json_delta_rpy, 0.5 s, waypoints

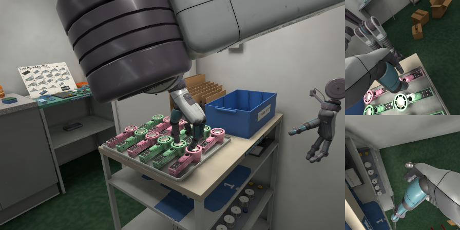R 302 -120 789, 39 72 -57, -41 -42 -81, 119, tips 21 -14 152, 30 130 154, 6 130 155. L 450 375 920, 23 7 -97, 92 32 24, 17, tips 22 -32 153, 23 -84 155, 9 -54 93. Base. Camera -59 763 1237, 78 -53 -33, -58 -81 -7

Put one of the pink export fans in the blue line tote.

{"right": {"position": {"x": 0.0, "y": 0.1, "z": 0.2}, "thumb": {"thumb_x": -0.1, "thumb_y": 0.1, "thumb_z": 0.0}, "index": {"index_x": 0.0, "index_y": -0.1, "index_z": 0.0}, "middle": {"middle_x": 0.0, "middle_y": -0.1, "middle_z": 0.0}}, "left": {"position": {"x": 0.8, "y": -0.5, "z": -60.1}, "rotation": {"roll": -0.2, "pitch": -0.1, "yaw": 0.0}, "thumb": {"thumb_x": 0.4, "thumb_y": 0.2, "thumb_z": -0.7}, "index": {"index_x": 0.0, "index_y": -0.2, "index_z": -0.3}, "middle": {"middle_x": 0.0, "middle_y": 0.0, "middle_z": -0.3}}, "base": {"forward": 0.0, "left": 0.1, "turn_left": 0.0}}
